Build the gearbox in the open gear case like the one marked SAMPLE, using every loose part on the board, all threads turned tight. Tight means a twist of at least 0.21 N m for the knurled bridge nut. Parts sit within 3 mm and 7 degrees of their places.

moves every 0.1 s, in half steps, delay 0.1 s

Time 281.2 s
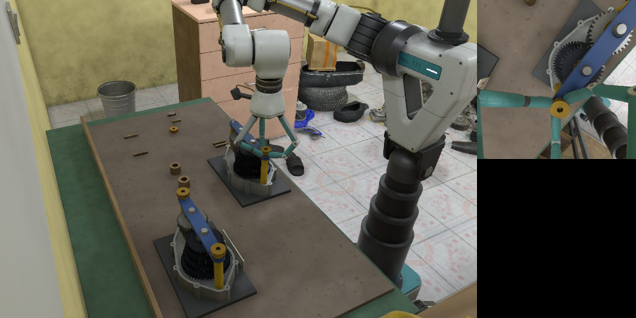C536 R521655457500600501584500554019t500488665i517509666m485507665e501567541

hold
hold
hold
R508494501500498500500t500517489i474488485m523490487
R508494501500492500500t500506497i490495497m509496497
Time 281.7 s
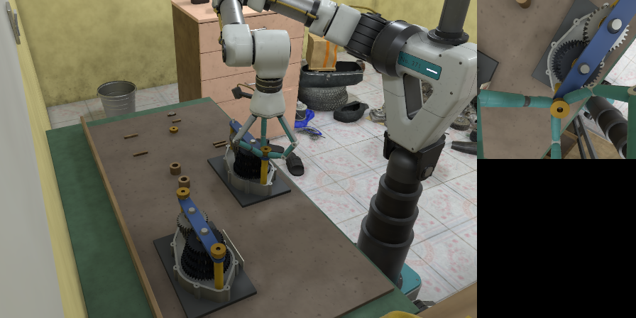C536 R521655457500600500586500551019t500488665i518509666m485507665e501567542

R508494501500474500500t500499500i499500501m500500501
R506496500498450502500i501500500
R504498500498416502500t500500499i501501499m500501499
R504498500500388502500t500500499i501501499m499501499e495518510
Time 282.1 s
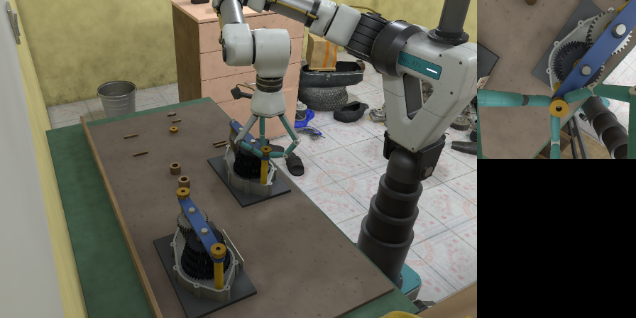C536 R521654457500600500575500566023t500485666i519509667m483507667e501568542

R504498500500370500500t500497499i503502500m498503499
R504496500500362500500t500497499m498503499e497514510
R502498500500360500500t500498499i501500500
R502498498500360500500i498499500
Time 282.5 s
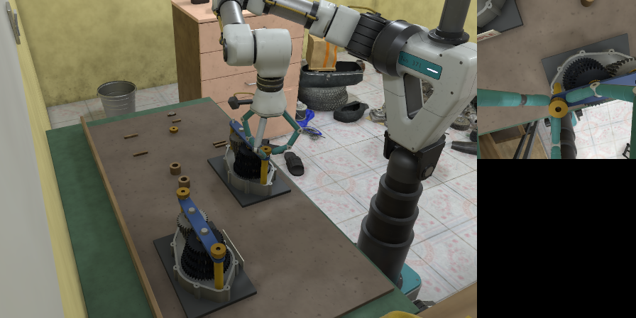C536 R521654457500600500511500599030t500482665i522511667m481510666e500570542

R502498498500360500500t500498501m501500501
R502498498500360500500t500497501m500500501e495520508
R502498500498360500500t500497501
R502496498498366500500t500499501
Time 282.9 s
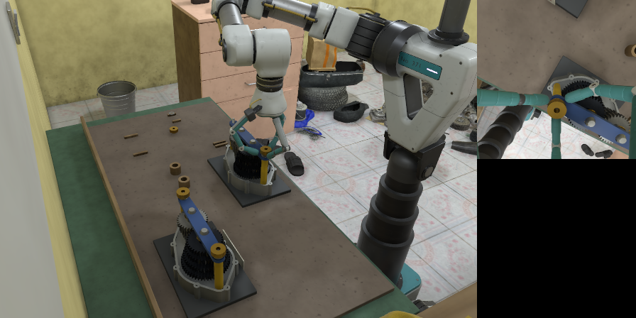C536 R521654457500600500443500582030t500480666i520510667m481511667e499573542

R504498498500404500500
Rm501500500
hold
R502498500500496500500
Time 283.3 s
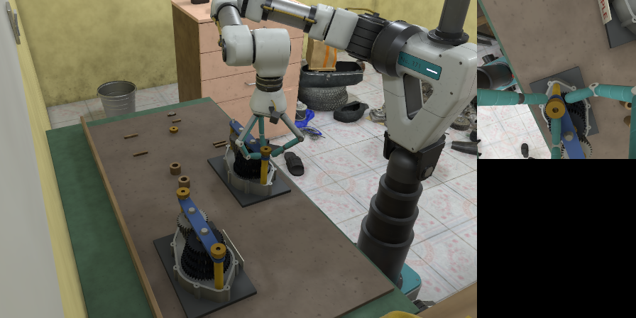C536 R521654457501600500406501534031t500479667i519510667m480511667e499576542

R502498500
hold
hold
Rt500504501i496499501m504498501
R502498498500502502500
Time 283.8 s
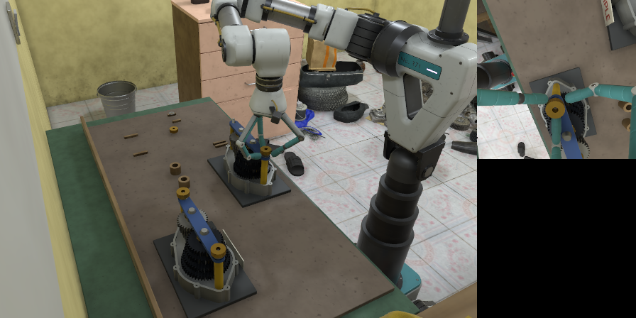C536 R521654457501600500406501533030t500479667i519510667m481511667e499576542

R502498498500504502500t500504500i496498500m500501500
R502498498500508500500t500499500i496498500
R502498498500514500500i496497500e501496508
R502498500500522500500i499500500
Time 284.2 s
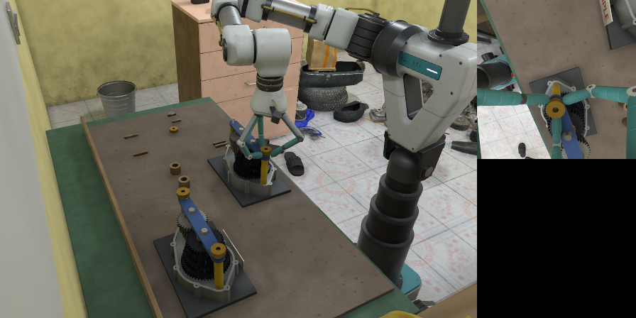C536 R521654457500600500407500536026t500481668i514508668m481511668e499576542

R504498500500526500500t500511494i490494493m511493494
R504498500500528500500t500518490i483491488m519489489
R504498500500530500500t500515492i484491490m516490491
R502496500500530500500t500515491i482490489m518488489
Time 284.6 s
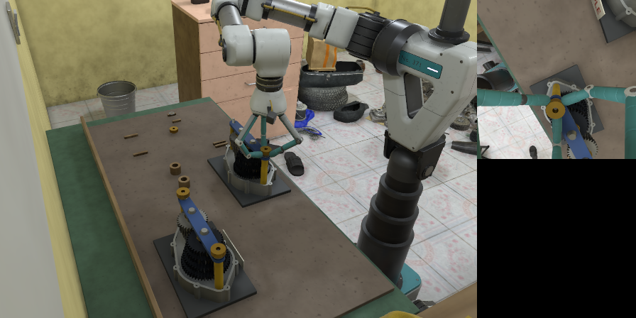C536 R521654457501600500413501549021t500484666i513507666m483511666e499575543

R502496500500530500500t500518489i479489486m521486487
R502496498500530500500
R504496498500530500500
R504496498500528500500i479489487e504490504
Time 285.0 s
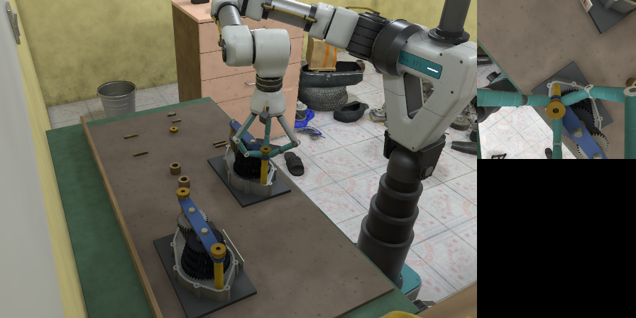C536 R521655457501600500423501564020t500484666i513507666m484511666e499575543

R504496498500520500500
hold
hold
hold
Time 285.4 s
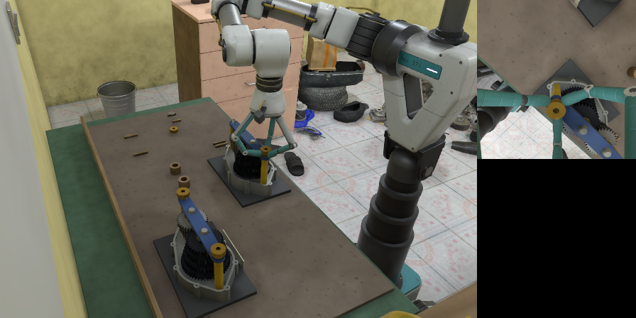C536 R521655457501600500430501572020t500484665i513507666m484511666e499573543

hold
hold
R504496498500516502500
R504496498500532502500
R504496498500544500500
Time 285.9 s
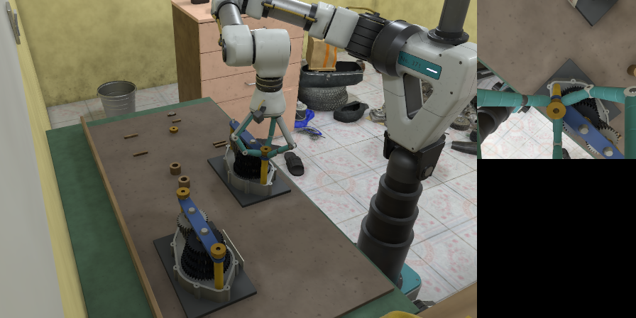C536 R521655457500600499436501577020t500485665i513507666m484512666e499573542

R504496498500548500500i477489485m521485485
R504496498500550500500t500520487i474487482m524483483
R504496498500548500500t500522485i471486480m527481480
R504496498500534500500t500523484i470485479m528481479
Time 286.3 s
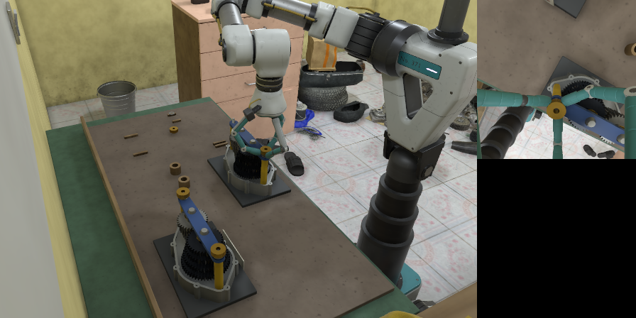C536 R521655457500600499460501592020t500485665i513507666m484512666e499573543

hold
hold
hold
hold
